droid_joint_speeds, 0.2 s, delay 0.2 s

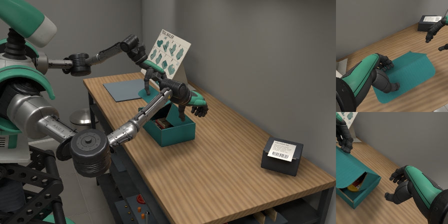R joints 71 62 -47 99 80 -54 17, 625 -230 934, 13 31 -94, 93 28 22, 41, tips 15 18 124, 21 75 125, 4 75 125, -13 76 121, -27 77 110. L joints 85 23 -56 95 56 -85 64, 584 -23 954, -12 -33 -93, -99 6 11, 52, tips 15 -13 124, 21 -80 125, 4 -80 125, -13 -81 122, -27 -83 109. Torso joints 163. Base. Camera 92 -1201 1452, 38 82 -42, 91 -41 1

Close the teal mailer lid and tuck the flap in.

[0.20, -0.49, -0.05, -0.60, 0.25, -0.23, -1.55, 0.57, 0.000, 0.000, 0.000, 0.000, 0.000, 0.000, 0.000, 0.000, 0.000, 0.000, 0.000, 0.000, 0.000, 0.000, 0.000, 0.00, 0.00, 0.00, 0.00, 0.00, 0.00, 0.00, 0.48, 0.004, -0.005, 0.001, 0.000, 0.000, 0.000, 0.000, 0.000, 0.000, 0.000, 0.000, 0.000, 0.000, 0.000, 0.000, 0.000, 0.000, 0.000, 0.00]
